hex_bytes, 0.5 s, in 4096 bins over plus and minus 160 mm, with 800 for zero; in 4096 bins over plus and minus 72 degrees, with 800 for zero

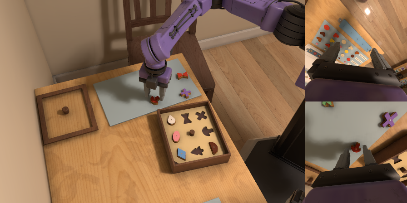R 9 849 679, 0 100 0, 95 0 -31, 41. L 319 666 187, 0 100 0, 80 0 -59, 94. Base. Camera 1694, 0 80 61, 100 0 0

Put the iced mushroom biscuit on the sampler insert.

8027FA8EC80080080090C800800800800800800000800800800
